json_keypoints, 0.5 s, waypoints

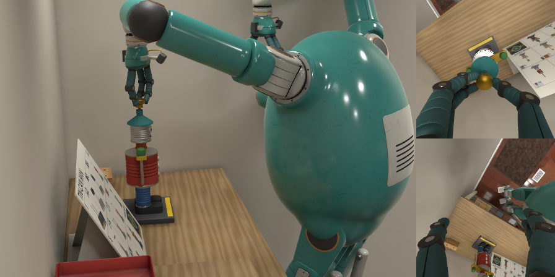R 308 -182 380, 0 -1 -100, -99 17 0, 126, tips 0 -75 146, 12 74 147, -12 74 147. L 428 264 338, 1 -1 -100, -24 97 -1, 20, tips 0 18 145, 12 -19 147, -12 -19 146. Base. Camera -818 1646 745, 57 -78 -27, -81 -59 -2
{"right": {"points": [308.3, -181.0, 499.9, 380.1, -194.6, 380.0, 236.2, -169.5, 379.9], "thumb": [0.0, -74.9, 145.6], "index": [11.5, 73.6, 146.7], "middle": [-11.5, 73.6, 146.7]}, "left": {"points": [426.6, 265.0, 458.2, 423.5, 283.8, 338.0, 433.2, 244.9, 338.3], "thumb": [0.0, 18.5, 144.9], "index": [11.5, -18.7, 146.5], "middle": [-11.5, -18.7, 146.2]}, "base": [0.0, 0.0, 0.000]}

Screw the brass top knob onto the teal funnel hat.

{"right": {"points": [308.3, -181.0, 499.7, 380.2, -194.6, 379.8, 236.2, -169.5, 379.7]}, "left": {"points": [426.9, 265.0, 455.1, 425.5, 276.5, 335.0, 431.7, 251.9, 335.2], "thumb": [0.0, -0.1, 136.9], "index": [11.5, -2.2, 140.7], "middle": [-11.5, -4.7, 141.1]}, "base": [0.1, 0.1, 0.000]}
